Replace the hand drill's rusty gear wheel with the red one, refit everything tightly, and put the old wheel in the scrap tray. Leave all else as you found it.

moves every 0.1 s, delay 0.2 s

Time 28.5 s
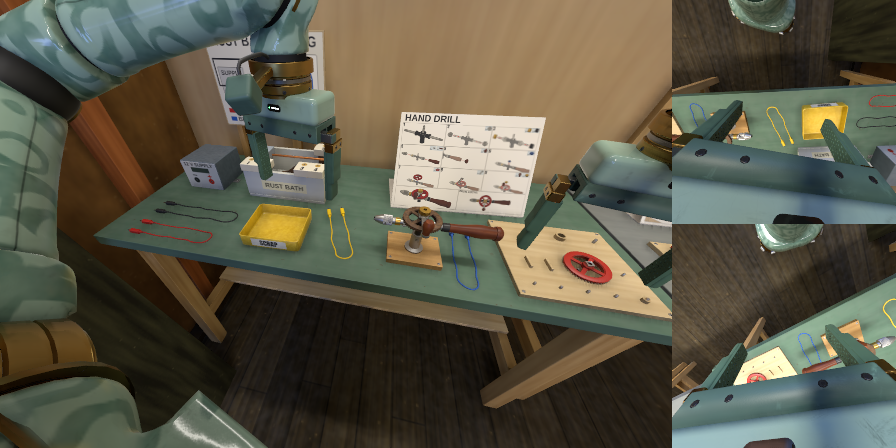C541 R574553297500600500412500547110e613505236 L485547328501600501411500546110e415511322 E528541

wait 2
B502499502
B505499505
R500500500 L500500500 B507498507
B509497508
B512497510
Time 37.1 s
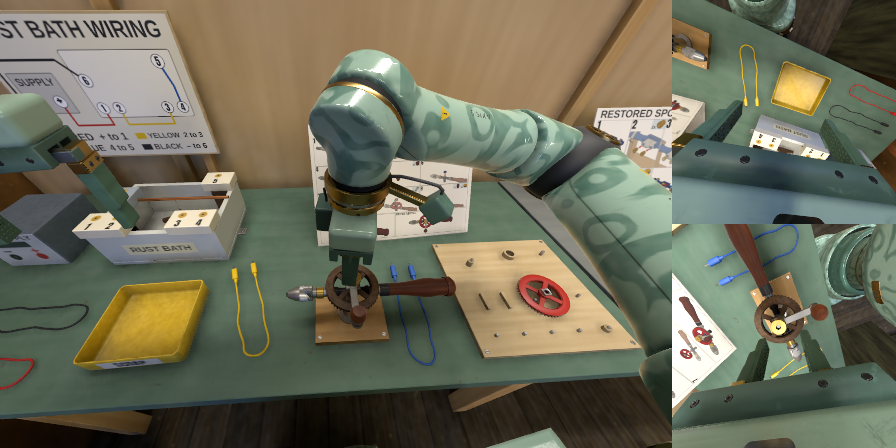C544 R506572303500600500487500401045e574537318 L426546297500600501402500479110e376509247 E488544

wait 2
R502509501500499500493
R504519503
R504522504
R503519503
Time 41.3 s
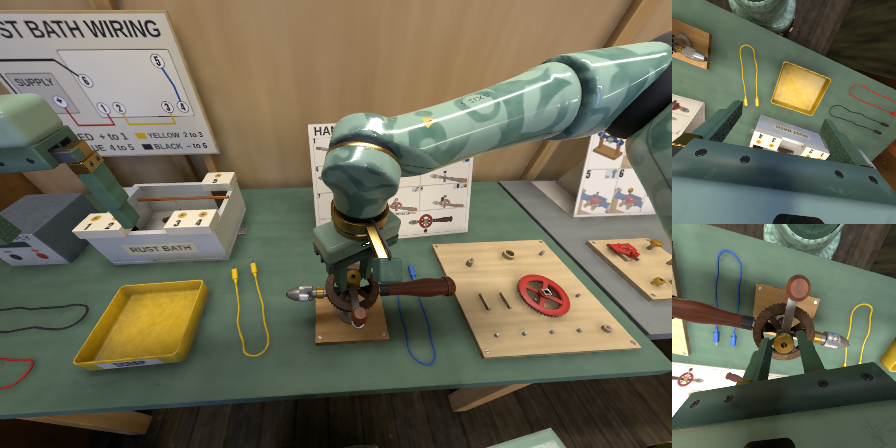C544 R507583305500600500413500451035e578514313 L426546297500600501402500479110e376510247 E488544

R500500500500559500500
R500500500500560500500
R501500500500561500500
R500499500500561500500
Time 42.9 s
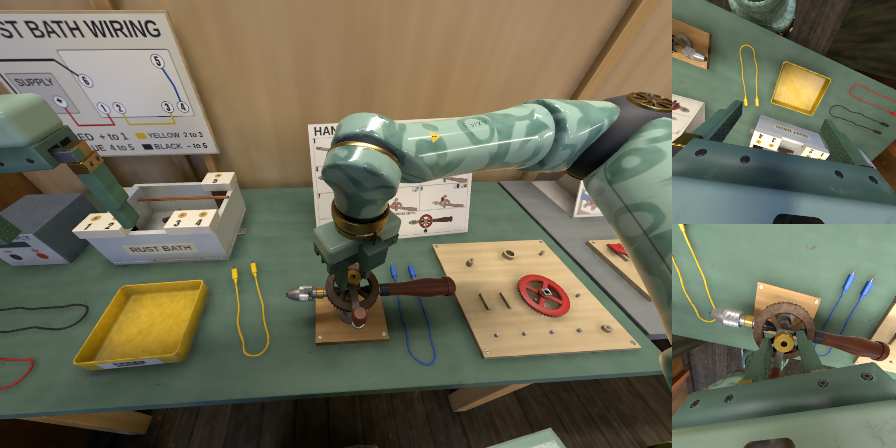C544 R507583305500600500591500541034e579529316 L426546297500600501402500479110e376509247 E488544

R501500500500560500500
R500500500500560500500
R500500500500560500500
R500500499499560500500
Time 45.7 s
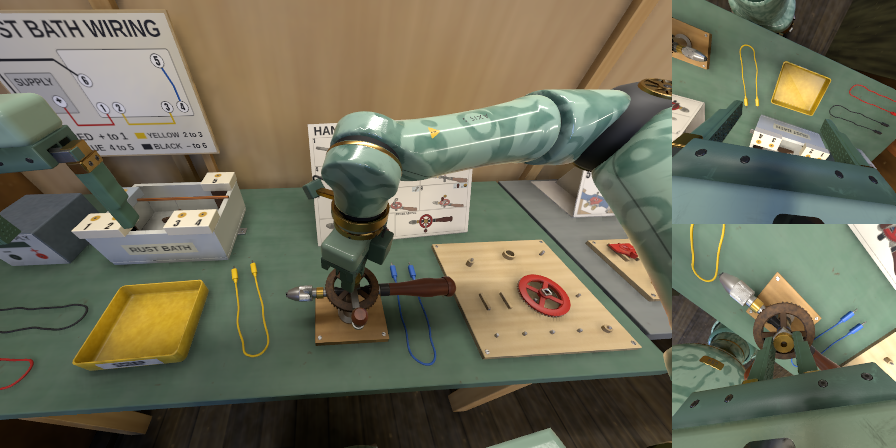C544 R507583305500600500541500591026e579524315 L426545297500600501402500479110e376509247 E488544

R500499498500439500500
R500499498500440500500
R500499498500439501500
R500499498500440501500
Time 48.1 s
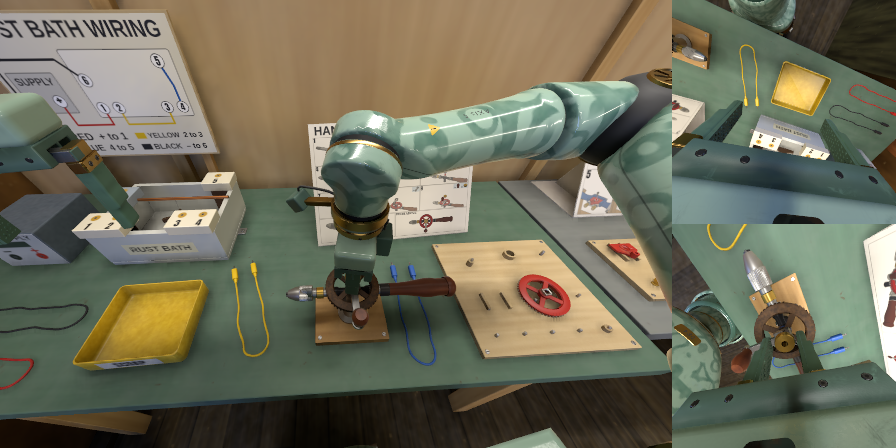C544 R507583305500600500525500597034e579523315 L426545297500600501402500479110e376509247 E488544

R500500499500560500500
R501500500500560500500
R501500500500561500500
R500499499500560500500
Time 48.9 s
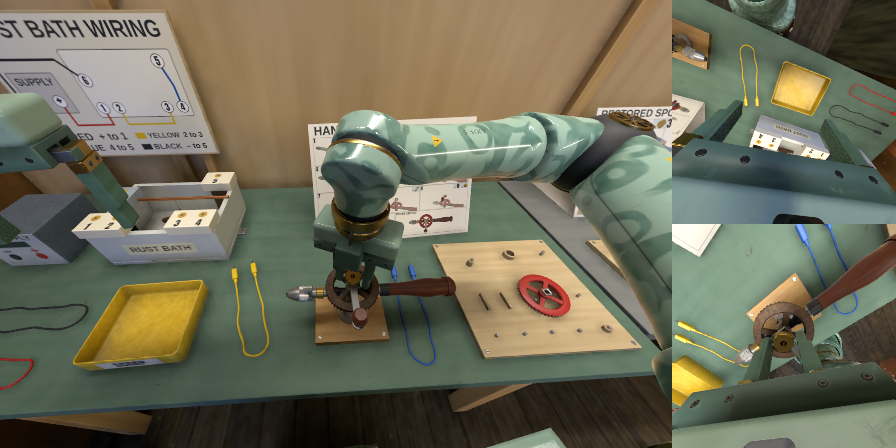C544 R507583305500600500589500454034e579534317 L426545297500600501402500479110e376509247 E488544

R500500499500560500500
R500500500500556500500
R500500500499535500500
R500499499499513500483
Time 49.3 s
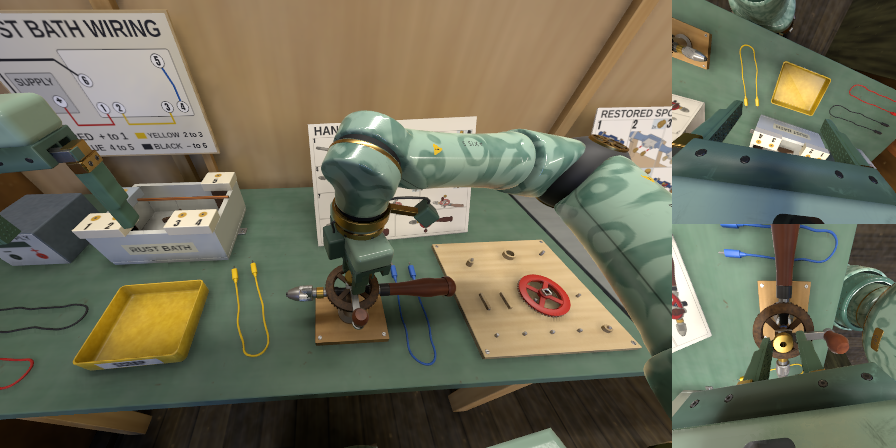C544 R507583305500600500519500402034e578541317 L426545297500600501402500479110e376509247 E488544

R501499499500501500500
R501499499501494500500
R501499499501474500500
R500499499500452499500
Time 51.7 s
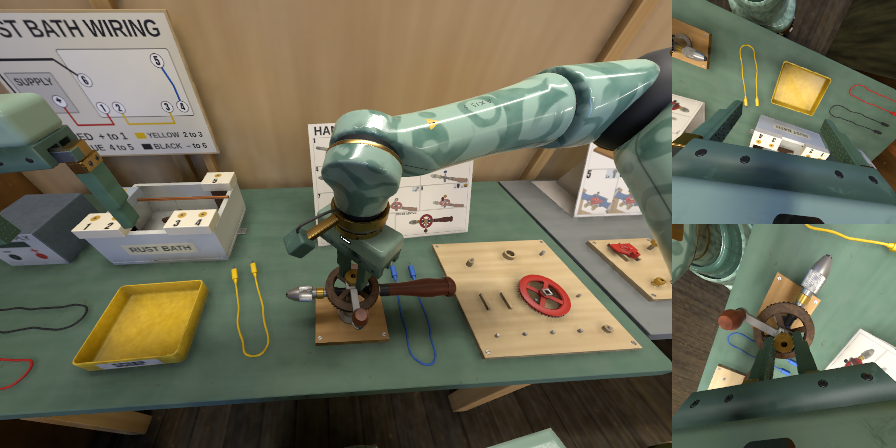C544 R507583305500600500428500569025e578517313 L426545297500600501402500479110e376509247 E488544

R500499498500440500500
R500499498500444500500
R500499498500464500500
hold
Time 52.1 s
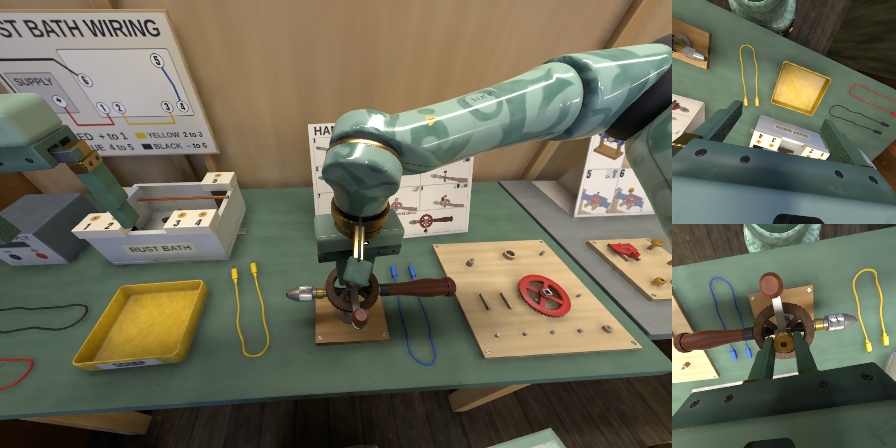C544 R507583305500600500403500475025e578514313 L426545297500600501402500479110e376509247 E488544

hold
hold
R500499499500500500500
hold
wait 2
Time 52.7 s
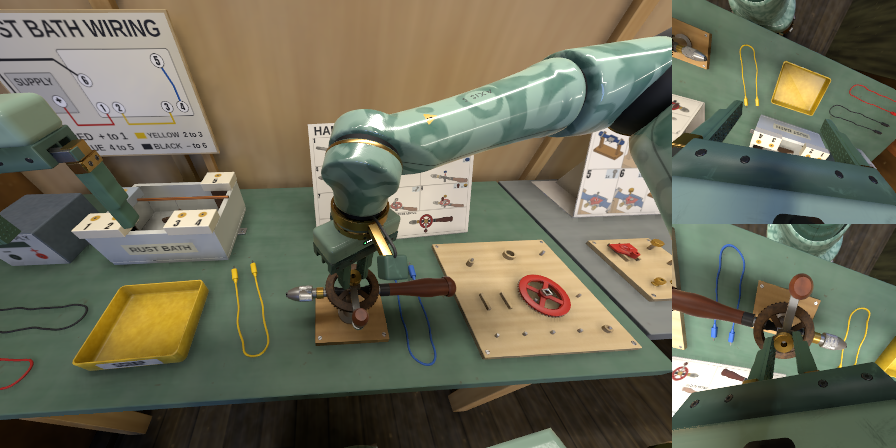C544 R507583305500600500416500446025e578513312 L426545297500600501402500479110e376509247 E488544

R500499499500500500500
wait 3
R500499499500501500510
R500499498500505500509
R500499499500526500500
R501500500500548500500
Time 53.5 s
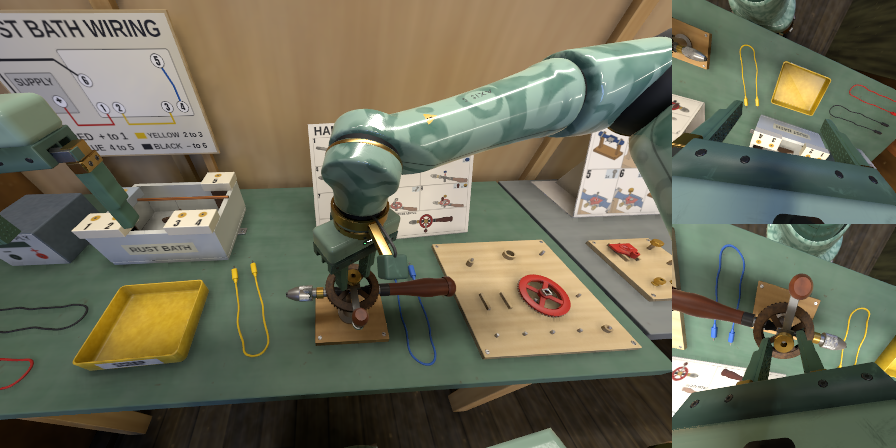C544 R507583305500600500415500447035e578513312 L426545297500600501402500479110e376509247 E488544

R501500500500558500500
R500499499500560500500
R500500499500560500500
R500500500500560500500
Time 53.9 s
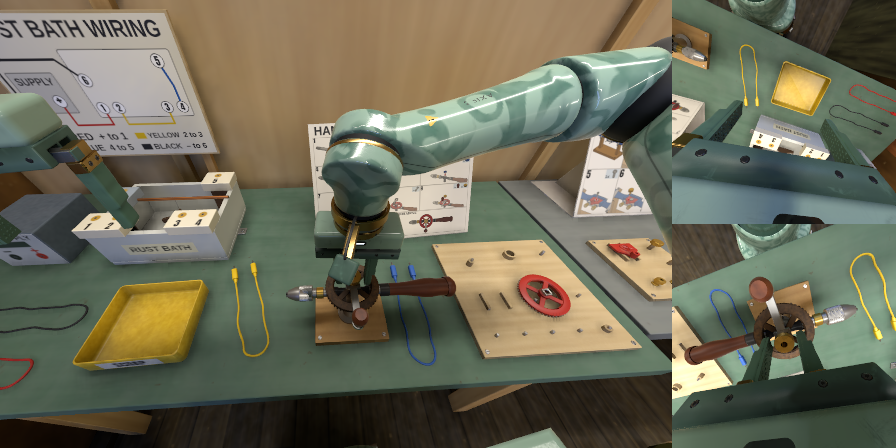C544 R507582305500600500401500513034e578515313 L426545297500600501402500479110e376509247 E488544

R500500500500560500500
R500499500500561500500
R500499499500560500500
R500500499500560501500
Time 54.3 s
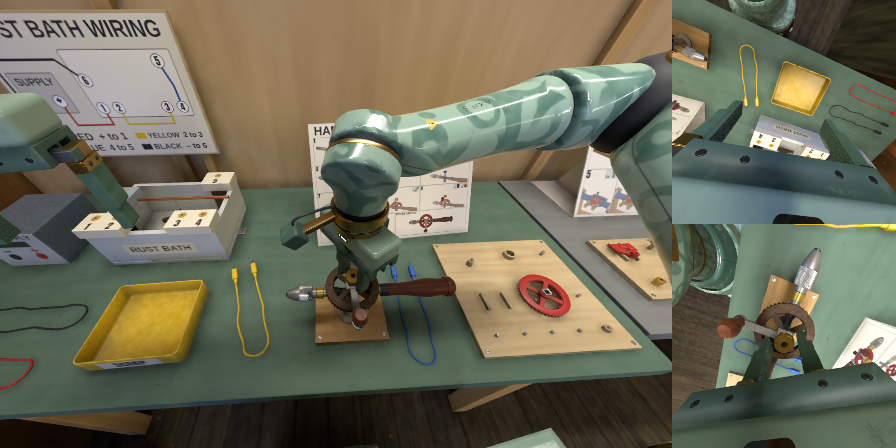C544 R507582305500600500449500586034e578518314 L426545297500600501402500479110e376509247 E488544

R500500499500560500500
R501500500500560500500
R500500500500560500500
R500499499500561500500
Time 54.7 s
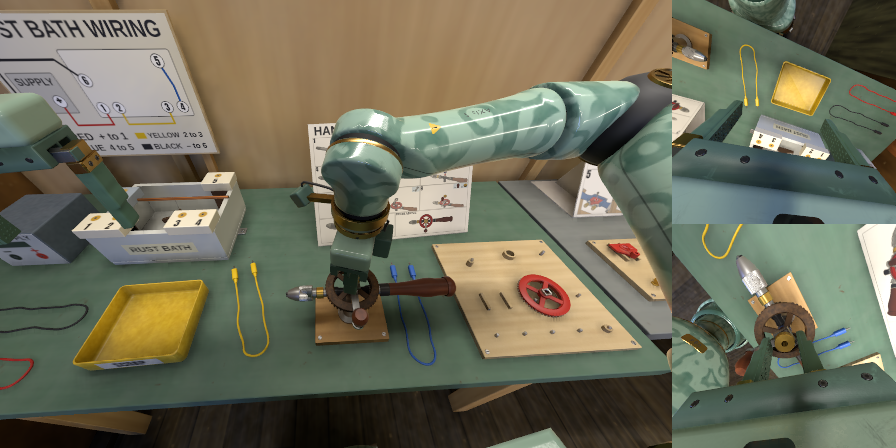C544 R507582305500600500525500597034e579523315 L426545297500600501402500479110e376509247 E488544

R500500499499560500500
R500500499500560500500
R500500500500561500500
R500500500500560500500
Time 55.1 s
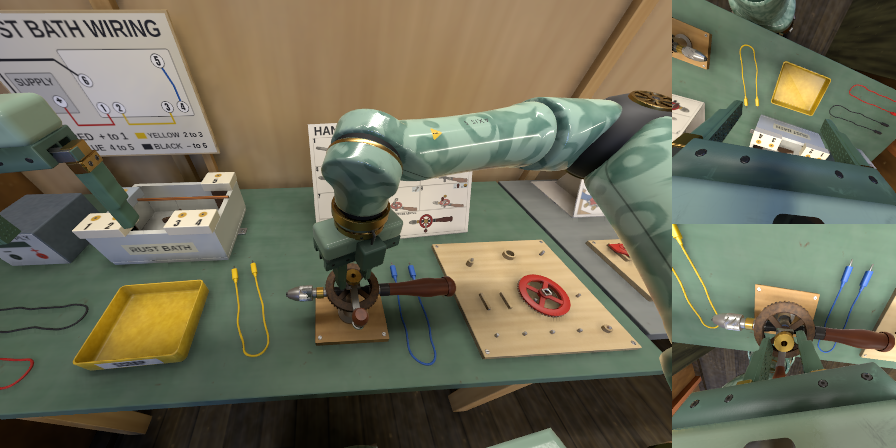C544 R507583305500600500595500531034e579528316 L426545297500600501402500479110e376509247 E488544

R500500500499560500500
R500499499499560500500
R500499499500560500500
R500500499500560499500
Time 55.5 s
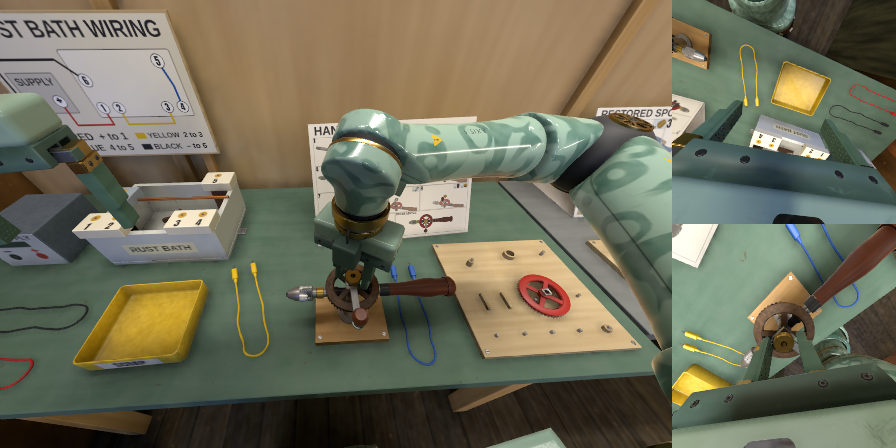C544 R507582305499600500583500444034e579533317 L426545297500600501402500479110e376509247 E488544

R500500499499561500500
R500500500500556500500
R501500500500534500500
R501500499500512500483
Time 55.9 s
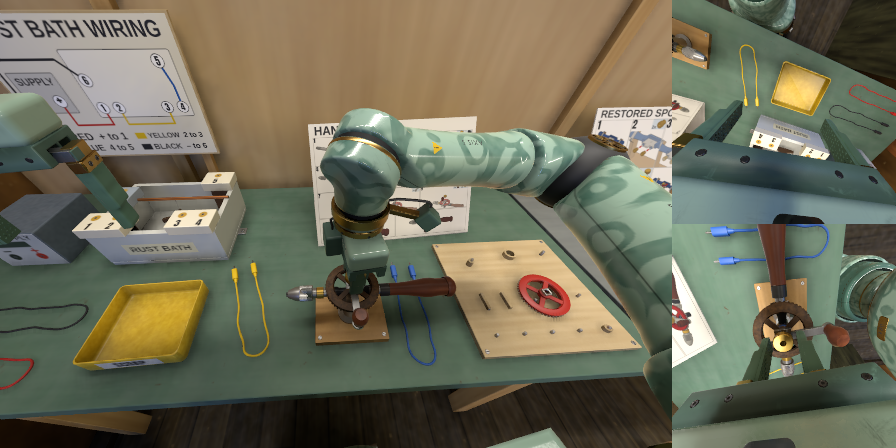C544 R507582305500600500508500400034e578540317 L426545297500600501402500479110e376509247 E488544

hold
R500500500500495500500
R500500499500474500500
R500500499500452500500
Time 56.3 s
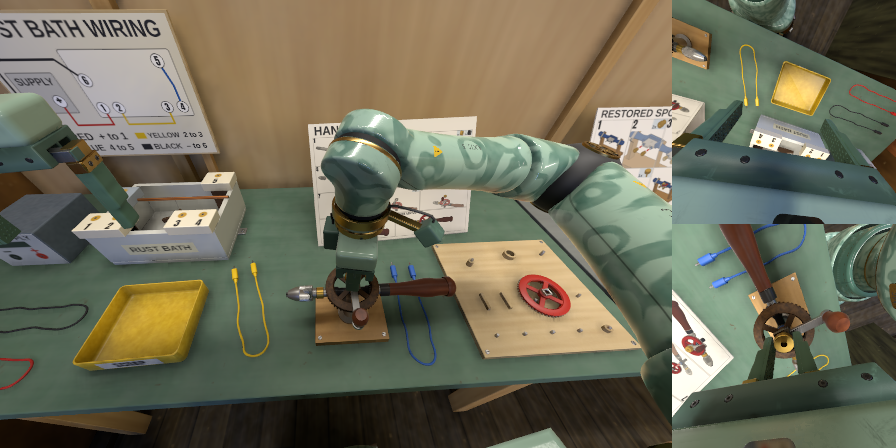C544 R507583305500600500489500401026e578542317 L426545297500600501402500479110e376509247 E488544

R500499499500441499500
R500499499501440500500
R500499499501439500500
R500499499501439500500
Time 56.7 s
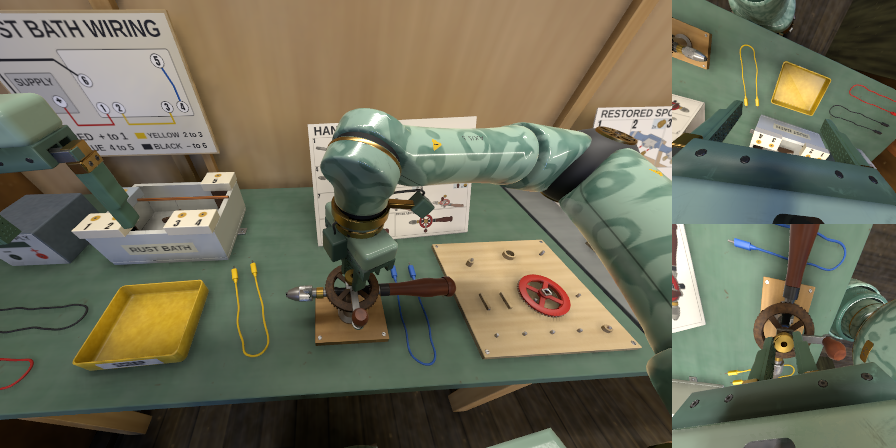C544 R507582305500600500555500417026e578537317 L426545297500600501402500479110e376509247 E488544

R500499499501440500500
R500499499501440500500
R500499499501440500500
R500499499500440500500
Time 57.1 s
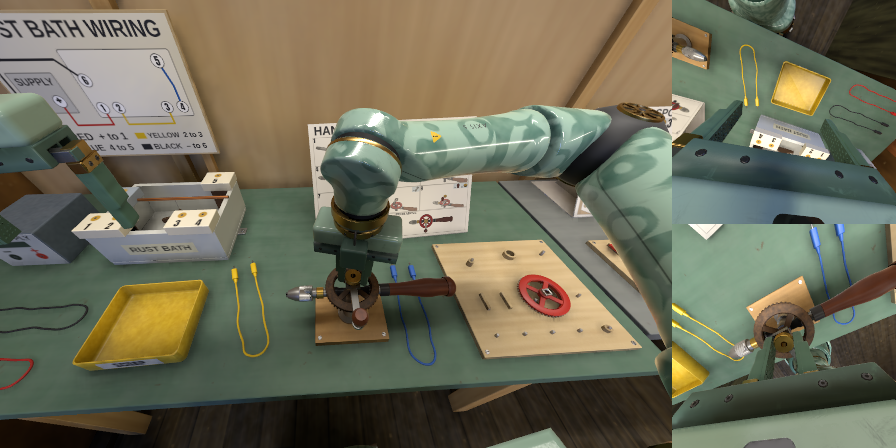C544 R507582305500600500598500481026e579531316 L426545297500600501402500479110e376509247 E488544

R500499499500440500500
R500499499500439500500
R500499499500440500500
R500499499500440501500
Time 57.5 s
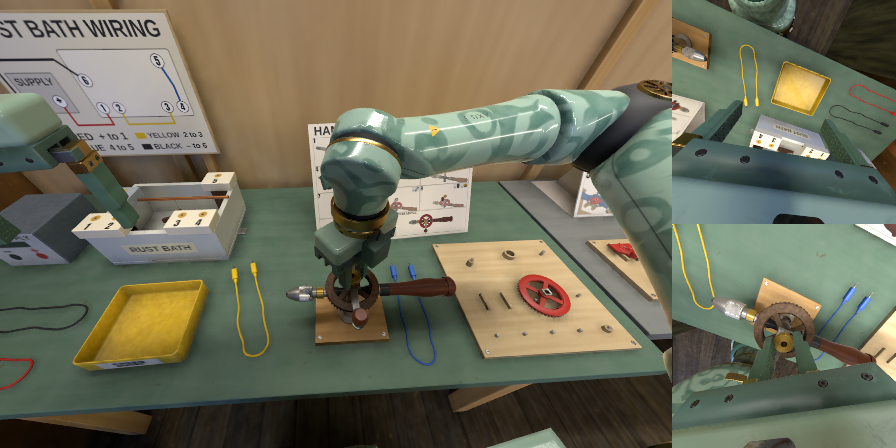C544 R507582305500600500569500573026e579525315 L426545297500600501402500479110e376509247 E488544

R500499499500440501500
R500499499501440500500
R500499499501439500500
R500499499500440500500
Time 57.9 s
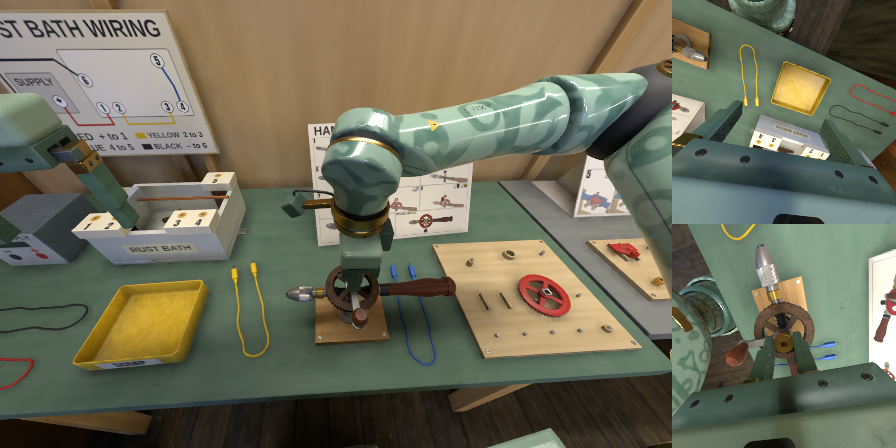C544 R507582305500600500498500600026e579521315 L426545297500600501402500479110e376509247 E488544

R500499499500440500500
R500499499500440501500
R500499499500440501500
R500499499501439501500
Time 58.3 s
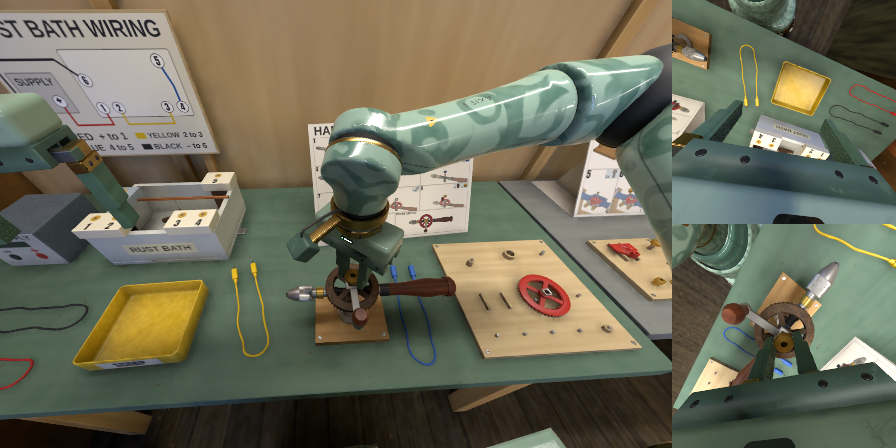C544 R507582305500600500414500551026e578517314 L426545297500600501402500479110e376509247 E488544

R500499499501440501500
R500499499500444500500
R500499499500465500500
R500499499500487500500
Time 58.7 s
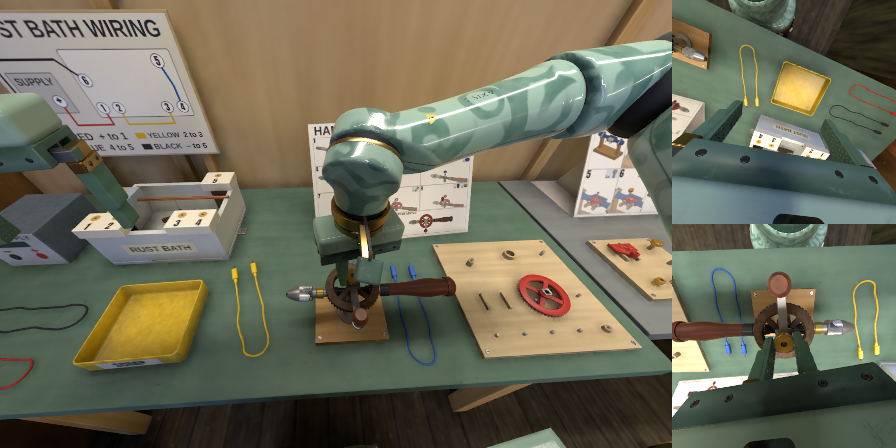C544 R507582305500600500406500465026e578514313 L426545297500600501402500479110e376509247 E488544

hold
hold
R500499499500500500510
R500499499500504500508
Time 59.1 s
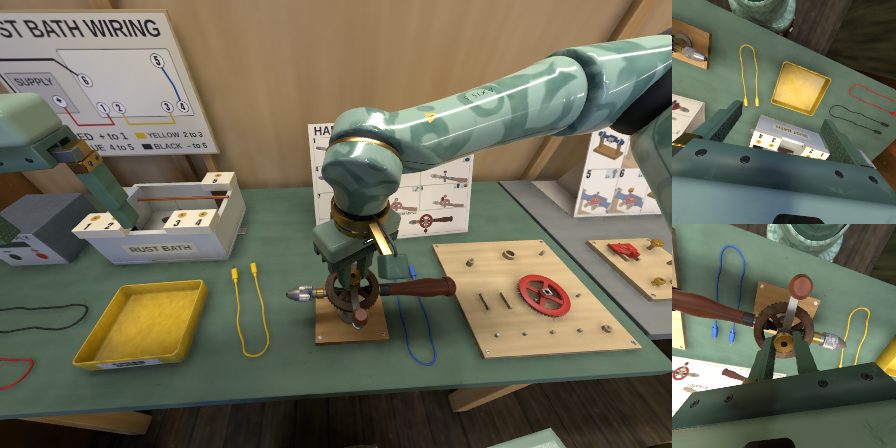C544 R507582305500600500416500446026e578513312 L426545297500600501402500479110e376509247 E488544

R500500499500525500500
R500500499500546500500
R501500500500557500500
R500499500500558500500
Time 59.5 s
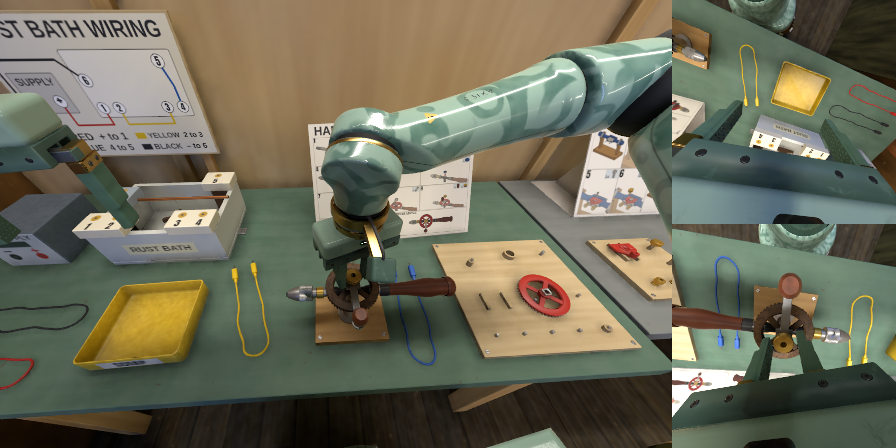C544 R507582305500600500405500469034e578513313 L426545297500600501402500479110e376509247 E488544

R500500499500559500500
R500500499500558501500
R501500500500557501500
R501500500499558500500
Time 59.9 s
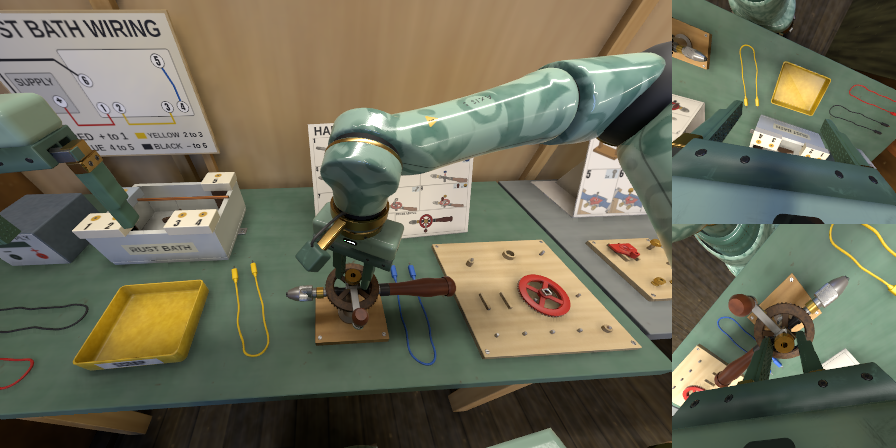C544 R507582305500600500415500552034e578516314 L426545297500600501402500479110e376509247 E488544

R500499499499559500500
R499499499500559500500
R500500500500558500500
R500500500500558500500
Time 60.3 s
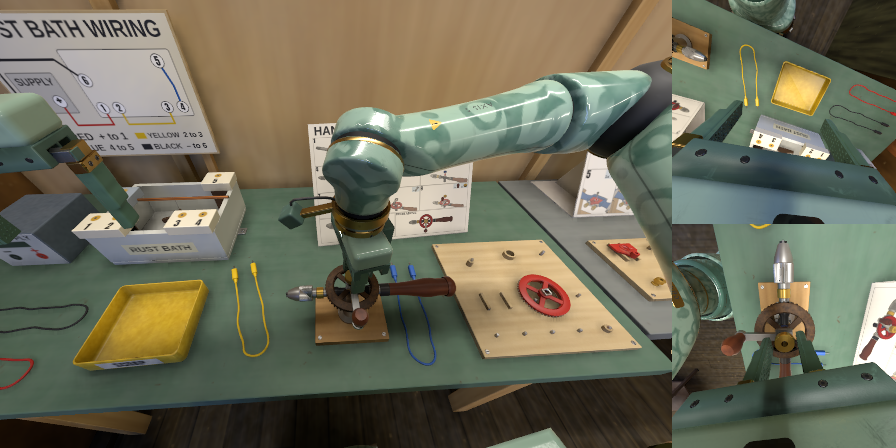C544 R507582305500600500485500599034e579520314 L426545297500600501402500479110e376509247 E488544

R500500499500558500500
R500500499500558500500
R500500500499558500500
R500499500499558500500
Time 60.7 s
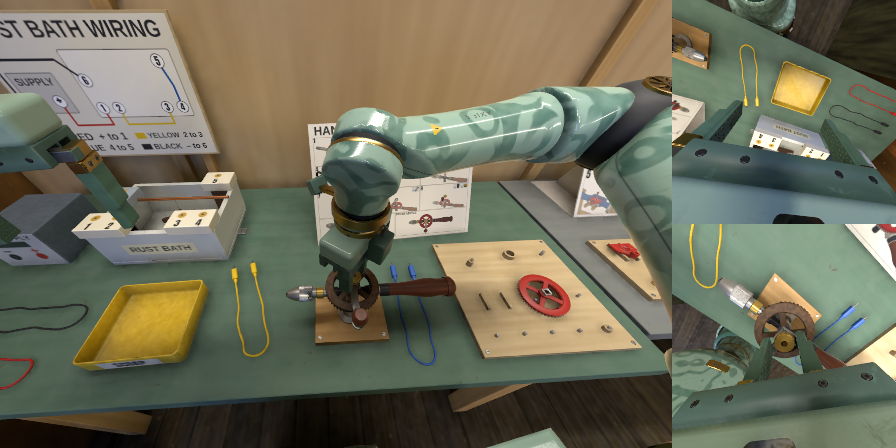C544 R507582305500600500557500582034e579524315 L426545297500600501402500479110e376509247 E488544

R501500499500559499500e498506501
R501500499500558499500
R500499499500558500500
R500500500500558500500
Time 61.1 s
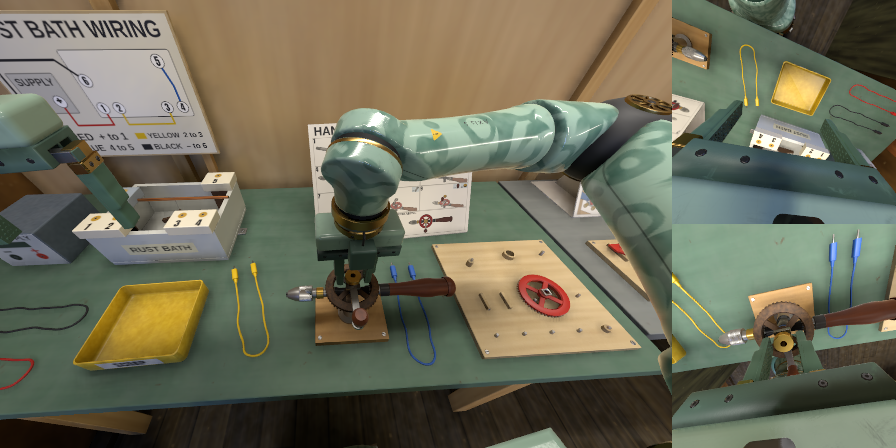C544 R507583305500600500600500498034e579529316 L426546297500600501402500479110e376510247 E488544

R500500500500559500500
R500500500499558500500
R500499499499558500500
R500500499500555500500
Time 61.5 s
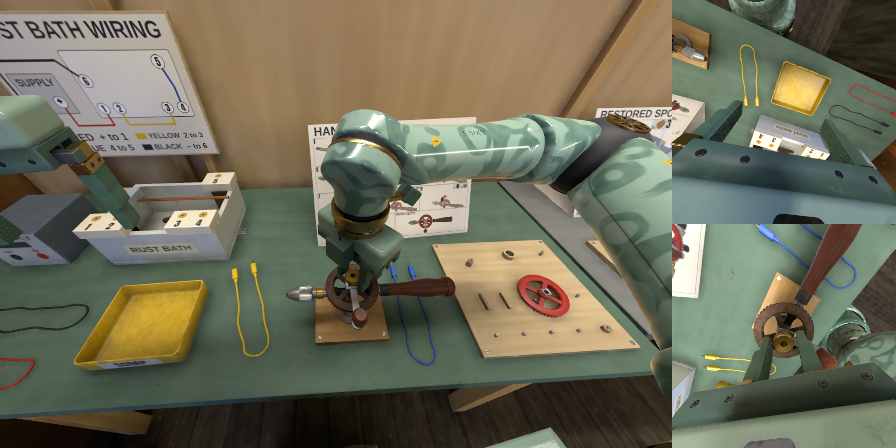C544 R507583305500600500563500423034e579534317 L426546297500600501402500479110e376510247 E488544

R500500499500533500500
R500500499500512500484
R500499500500501500500
R501500499500495500500
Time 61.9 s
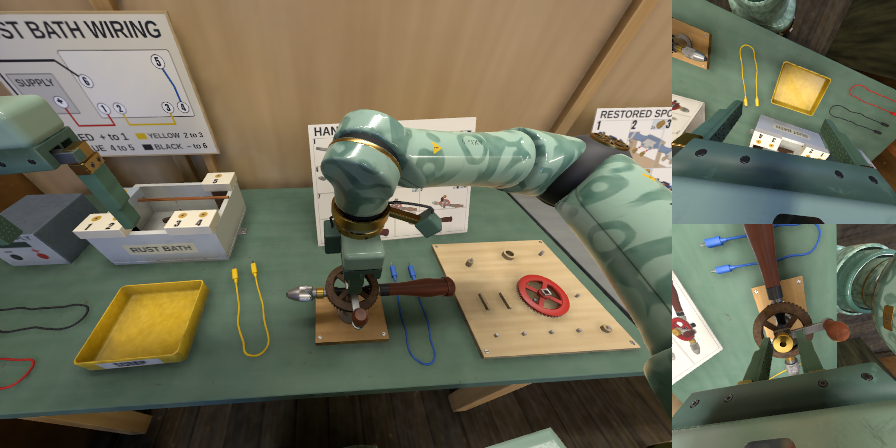C544 R507583305500600500506500400032e578539317 L426546297500600501402500479110e376510247 E488544

R501500499500475500500
R501500499500453499500
R500499499501443500500
R500499499501441500500
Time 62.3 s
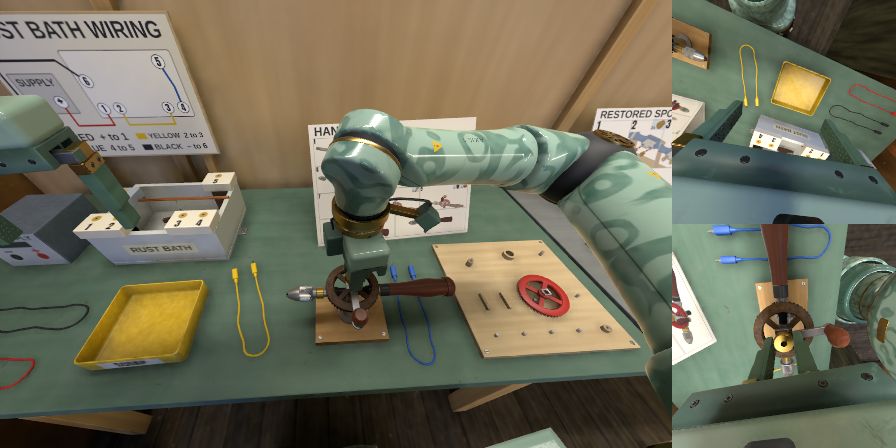C544 R507583305499600500520500402026e579538317 L426546297500600501402500479110e376510248 E488544

R500499499501441500500
R500499499501441500500
R500499499501442500500
R500499499501442500500
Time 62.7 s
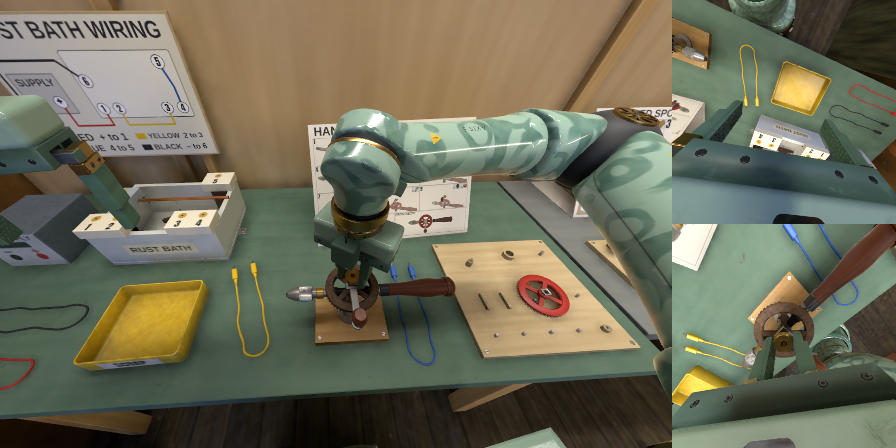C544 R507583305500600500592500461026e579532316 L426546297500600501402500479110e376510247 E488544

R500499499500442500500
R500499499500442500500
R500499499501442500500
R500499499500442501500
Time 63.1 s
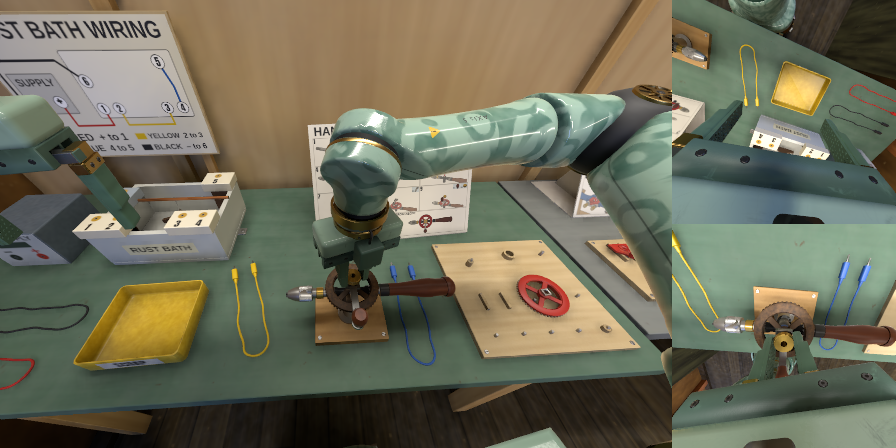C544 R507583305500600500589500546026e579526316 L426546297500600501402500479110e376510247 E488544

R500499499500442500500
R500499499501441500500
R500499499500442500500
R500499499500442500500
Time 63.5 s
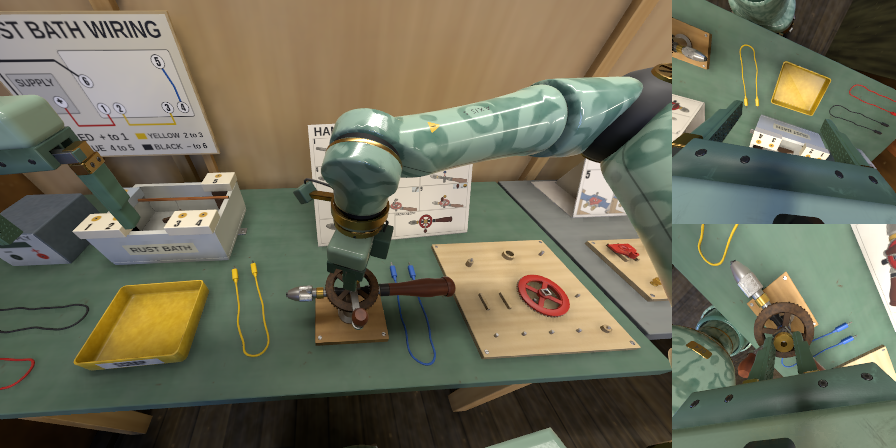C544 R507582305500600500522500597026e579522315 L426546297500600501402500479110e376510247 E488544

R500499499500442501500
R500499499500442501500
R500499498501442500500
R500499499501442500500
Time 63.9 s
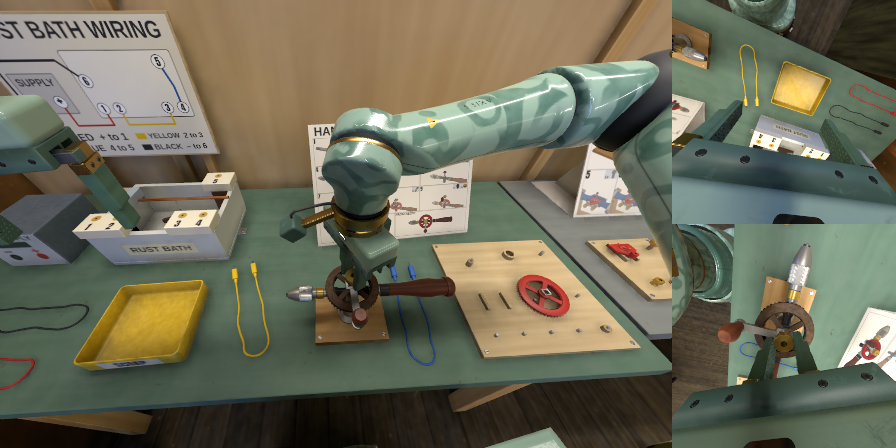C544 R507582305500600500440500580026e579518314 L426546297500600501402500479110e376510247 E488544

R500499499500442500500
R500499499500442500500
R500500499500442500500
R500499499500446500500
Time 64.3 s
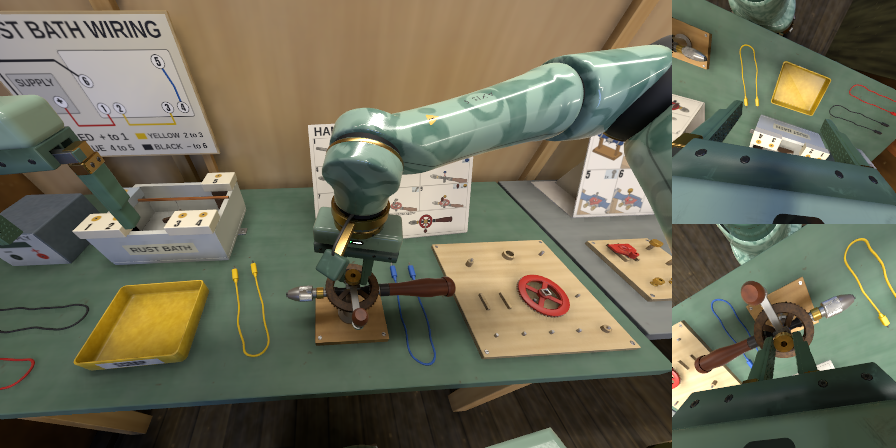C544 R507582305500600500400500506026e578515313 L426546297500600501402500479110e376510247 E488544

R500498499500466500500
R500497499500487500500
hold
hold
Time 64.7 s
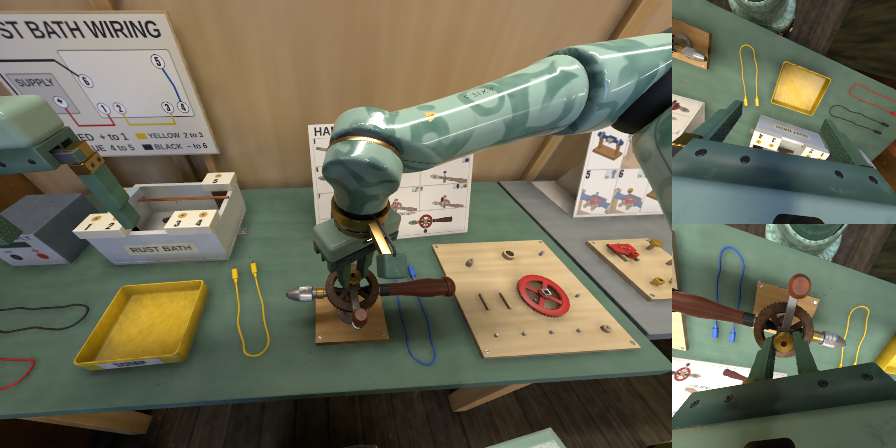C544 R507582305500600500416500446026e578512312 L426546297500600501402500479110e376510247 E488544

hold
hold
hold
R500499498
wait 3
R500492498 L510504498500501500460
R501484499 L521510497500502500460
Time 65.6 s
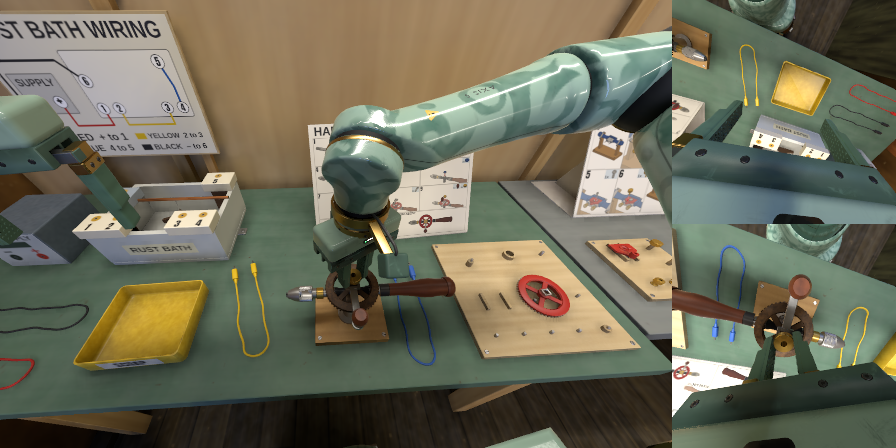C544 R507582305500600500416500446026e578512312 L426546297500600501402500479110e376510247 E488544

R506478501500502500500 L532516495500503500460
R513477504500504500500 L541520494500504500472
R531487509500510500500 L548523494500505500500
R548501514500516500500 L551525494501506500500
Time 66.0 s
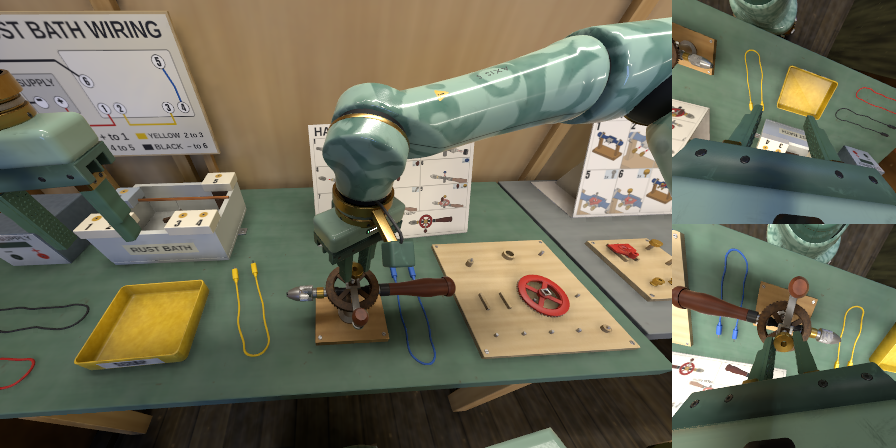C544 R508576305500600500415500447026e580509311 L434550296500600500402500482058e379510252 E488544

R558509516500519499500 L554525495501505499500
R560510517500519499500 L554524497501505499500
R559509517500520499500 L554521502502504499500e539505537
R560509517500520499500 L555518507503503500500e544506536
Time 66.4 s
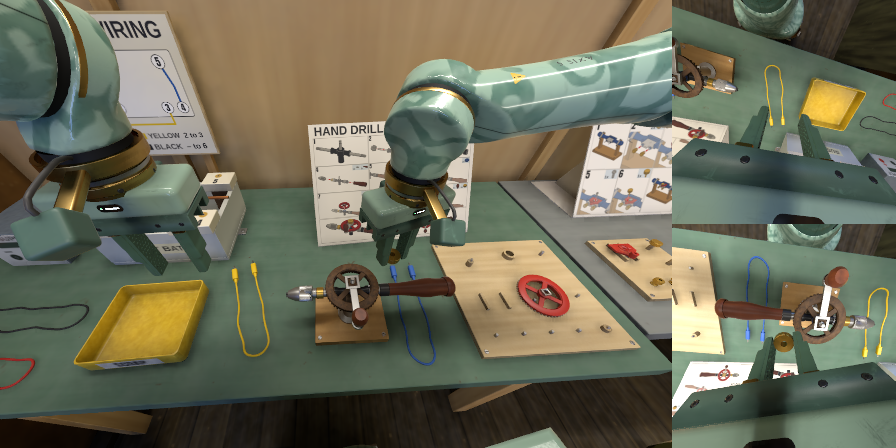C544 R523574309499600500408499462026e598511304 L452559294499600501401499488043e389510266 E488544

R560510517501520499500 L555514512504502500500e548505532
R560510517501520498500 L555512516505501500500
R559511517500519498500 L553510517506500499500
R557516517500518499500 L549510517506500499500
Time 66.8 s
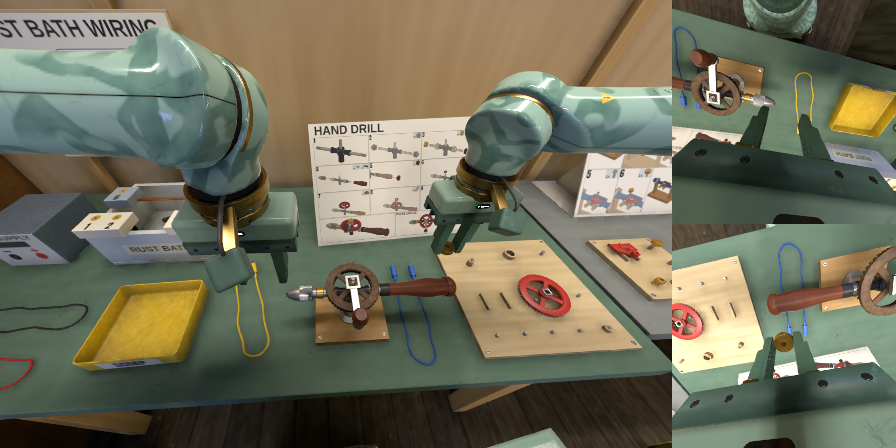C544 R548578317499600500400498490026e619519289 L476568296499600503400499494043e408511281 E488544

R548530514500516499500 L541511513
R536543509500512498500 L533512508503500499500
R520550505501507498500e504512494 L524512505e523511507
R507550502e500513501 L517510503e517511505
